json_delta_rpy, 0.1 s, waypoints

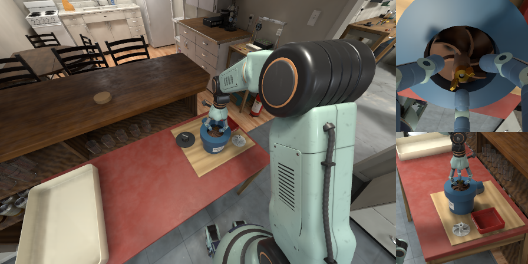R 506 43 188, 0 1 -100, 20 -98 -1, 44, tips 0 -30 146, 26 15 146, -26 15 146. Base. Camera 48 200 731, 62 -8 -78, -13 -99 0

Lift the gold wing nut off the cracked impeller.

{"arm": {"position": {"x": 0.3, "y": -0.1, "z": -0.3}, "rotation": {"roll": 0.0, "pitch": 0.0, "yaw": -14.1}, "thumb": {"thumb_x": 0.0, "thumb_y": -0.2, "thumb_z": 0.3}, "index": {"index_x": 0.3, "index_y": 0.2, "index_z": 0.2}, "middle": {"middle_x": -0.1, "middle_y": 0.0, "middle_z": -0.1}}, "base": {"forward": 0.2, "left": 0.0, "turn_left": 0.0}}
